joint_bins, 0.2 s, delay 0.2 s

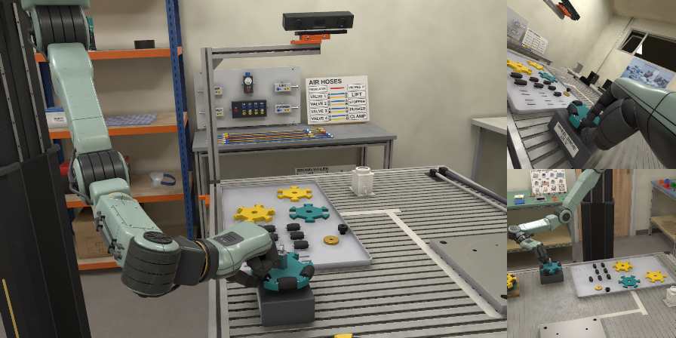R joints 52 39 52 69 -104 -89, 585 -302 99, 28 46 -84, 57 62 53, 7, tips 20 38 148, 21 73 150, 9 54 76, -14 52 68. Torso joints 731. Base. Camera 687 -980 517, -15 94 -30, 99 14 -4

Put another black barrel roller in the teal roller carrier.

128 128 127 128 128 127 0 128 128 128 128 128 128 128 128 128 128 128 128 128 128 128 128
